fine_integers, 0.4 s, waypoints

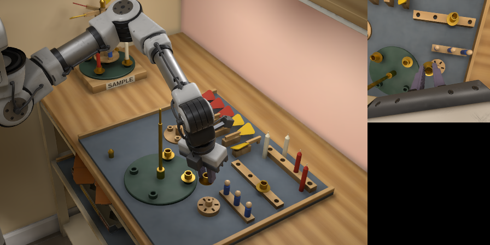R 624 -304 103, 24 8 -97, 37 -93 1, 19. Base. Camera 69 -1061 973, 43 67 -60, 85 -52 2
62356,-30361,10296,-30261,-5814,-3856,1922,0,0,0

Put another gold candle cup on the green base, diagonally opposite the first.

54439,-25054,9147,-29698,-7433,-3673,35,-19,2,0
